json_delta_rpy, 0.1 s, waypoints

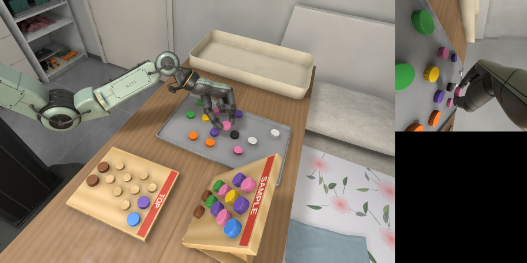R 693 387 60, 62 -49 -61, 64 77 4, 13, tips 20 33 148, 21 77 150, 8 53 79, -13 50 71. Base. Camera 768 -104 574, -21 61 -76, 92 39 5

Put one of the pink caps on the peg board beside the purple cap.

{"arm": {"position": {"x": -53.6, "y": -129.8, "z": 15.7}, "rotation": {"roll": -0.4, "pitch": 0.1, "yaw": 6.4}, "grip": 0.00, "thumb": {"thumb_x": 1.5, "thumb_y": 13.3, "thumb_z": -3.5}, "index": {"index_x": 1.9, "index_y": -13.1, "index_z": -3.8}, "middle": {"middle_x": 0.0, "middle_y": 1.0, "middle_z": -3.0}, "ring": {"ring_x": 0.0, "ring_y": 1.0, "ring_z": -3.0}}, "base": {"forward": -0.4, "left": 0.0, "turn_left": 0.0}}
